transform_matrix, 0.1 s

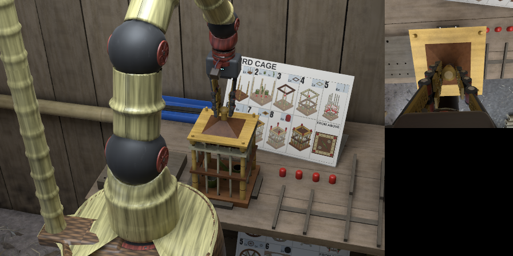R 546 -88 289, 1 1 -100, -7 -100 -1, 26. Base. Camera -889 -359 1261, 79 20 -58, 22 -97 -4
matrix: 0.998 -0.070 0.008 0.546 -0.070 -0.998 0.006 -0.088 0.007 -0.006 -1.000 0.289; gripper: 0.026
base: 0.000 0.000 0.000

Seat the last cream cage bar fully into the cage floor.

matrix: 0.998 -0.069 -0.002 0.544 -0.069 -0.998 0.006 -0.088 -0.002 -0.006 -1.000 0.280; gripper: 0.046
